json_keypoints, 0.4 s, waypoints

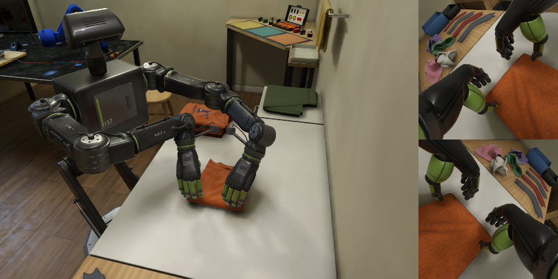R 485 21 67, 1 16 -99, 71 -70 -10, 50, tips 14 15 124, 22 79 125, 4 79 125, -13 80 122, -28 82 109. L 596 75 66, -14 9 -99, -8 99 10, 49, tips 14 -15 124, 21 -78 125, 4 -79 125, -13 -79 122, -28 -81 109. Base. Camera 1032 -518 776, -56 61 -56, 75 66 -2
{"right": {"points": [483.9, 1.5, 185.4, 460.6, 44.9, 70.5, 510.0, -3.7, 63.3], "thumb": [14.5, 14.6, 124.3], "index": [21.5, 79.2, 125.1], "middle": [4.1, 79.5, 125.2], "ring": [-12.8, 79.8, 121.8], "little": [-27.6, 81.6, 109.2]}, "left": {"points": [612.1, 64.1, 184.9, 593.0, 109.0, 69.9, 598.2, 40.6, 63.0], "thumb": [14.4, -14.7, 124.4], "index": [21.2, -78.4, 124.9], "middle": [3.9, -78.9, 125.3], "ring": [-13.0, -79.2, 121.9], "little": [-28.0, -80.9, 109.2]}, "base": [0.0, 0.0, 0.000]}

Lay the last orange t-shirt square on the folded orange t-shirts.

{"right": {"points": [483.1, 3.9, 140.6, 459.7, 47.7, 25.9, 509.4, -1.1, 18.5], "thumb": [14.5, 14.4, 124.3], "index": [21.5, 79.4, 125.1], "middle": [4.1, 78.7, 125.2], "ring": [-12.8, 79.2, 121.8], "little": [-27.5, 80.9, 109.2]}, "left": {"points": [610.2, 65.8, 140.4, 591.1, 111.0, 25.6, 596.3, 42.2, 18.6], "thumb": [14.5, -14.5, 124.4], "index": [21.2, -78.6, 125.0], "middle": [3.9, -78.8, 125.2], "ring": [-12.9, -78.7, 122.0], "little": [-27.9, -81.1, 109.2]}}
